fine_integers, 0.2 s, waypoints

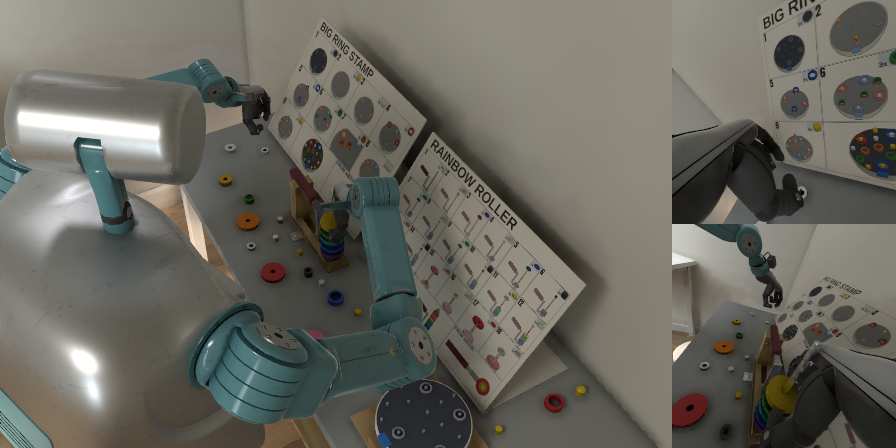R 519 47 904, -20 24 -95, 76 65 0, 31, tips 16 16 107, 16 78 108, 7 45 63. L 669 384 876, 13 -28 -95, -91 -42 0, 12, tips 18 -28 107, 17 -66 107, 6 -44 75. Base. Camera -254 -628 1975, 53 45 -72, 66 -75 1
51883,4682,90392,-11989,-25846,-1929,3064,1591,1589,10743,1608,7833,10799,667,4473,6289,66890,38361,87592,24859,-15822,3917,1216,1759,-2780,10674,1749,-6635,10736,647,-4356,7459,0,0,0

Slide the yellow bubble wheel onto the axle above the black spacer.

51953,4678,90457,-11990,-25843,-1934,3316,1610,1449,10813,1601,7957,10894,667,4423,6589,66888,38358,87540,24859,-15822,3914,1251,1783,-2751,10590,1741,-6681,10747,647,-4362,7476,1,10,1
